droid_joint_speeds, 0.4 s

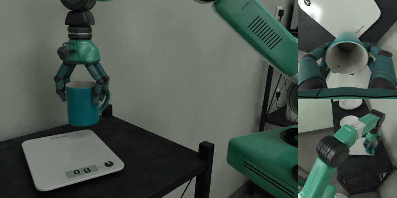R joints -58 42 63 0 75 8, 372 499 1173, 0 0 -100, 64 77 0, 71, tips 19 -45 146, 18 42 146, -18 43 146, -18 -44 146. Torso joints 910. Camera -324 639 1373, 86 -42 -28, -43 -90 3

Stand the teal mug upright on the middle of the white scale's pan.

[-0.30, 0.18, -0.27, -0.01, 0.11, 0.30, 0.55, 0.000, 0.000, 0.000, 0.000, 0.000, 0.000, 0.000, 0.000, 0.000, 0.000, 0.000, 0.000, 0.000]
